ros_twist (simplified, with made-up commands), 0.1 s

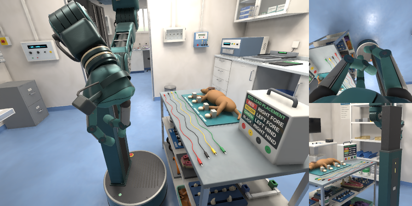R 158 -575 317, 0 -2 -100, -85 52 -2, 27, tips 0 29 106, 16 9 153, -16 9 153. Base. Camera 266 -830 518, -8 91 -42, 100 6 -5

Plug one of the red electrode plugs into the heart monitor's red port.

twist: {linear: {x: 0.009, y: 0.007, z: -0.006}, angular: {x: -0.18, y: 0.25, z: 0.22}}
gripper: {position: 0.027}
thumb: {thumb_x: 0.000, thumb_y: 0.000, thumb_z: 0.000}
index: {index_x: 0.000, index_y: 0.000, index_z: 0.000}
middle: {middle_x: 0.000, middle_y: 0.000, middle_z: 0.000}
cmd_vel: {linear: {x: 0.000, y: 0.000}, angular: {z: 0.00}}
